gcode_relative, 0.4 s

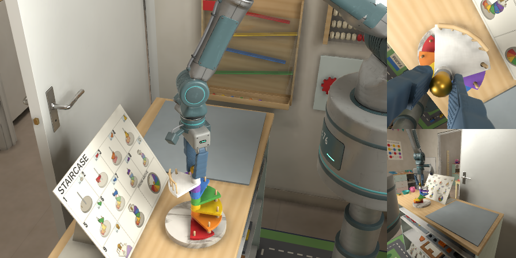R 556 12 209, 0 0 -100, 28 -96 0, 26. Base. Camera 711 1055 1044, -12 -82 -56, -99 15 -1

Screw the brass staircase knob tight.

G91 G1 X0.3 Y0.1 Z0.0 A0.3 B0.0 C-0.3 S44.6
